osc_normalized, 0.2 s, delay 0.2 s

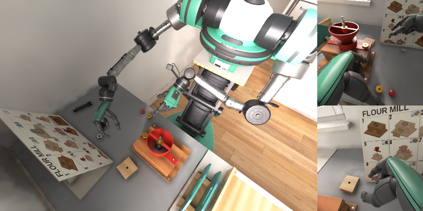R 599 -223 142, 12 70 -70, 99 -17 0, 23, tips 15 20 124, 15 73 125, 6 43 74, -10 40 66, -21 39 60. L 360 -160 129, 28 -55 -79, -89 -46 0, 72, tips 15 12 123, 15 -106 124, 6 -44 74, -10 -40 66, -21 -39 60. Base. Camera 733 87 775, -48 -30 -82, -59 81 5

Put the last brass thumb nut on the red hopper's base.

[0.000, 0.000, 0.000, 0.000, 0.000, 0.000, 0.52, 0.000, 0.000, 0.000, 0.000, 0.000, 0.000, 0.000, 0.000, 0.000, 0.000, 0.000, 0.000, 0.000, 0.000, 0.000, 0.006, -0.014, -0.115, 0.000, 0.000, 0.000, -0.16, 0.001, -0.053, 0.004, 0.000, 0.057, 0.004, 0.000, 0.000, 0.000, 0.000, 0.000, 0.000, 0.000, 0.000, 0.000, 0.000, 0.000, 0.000]
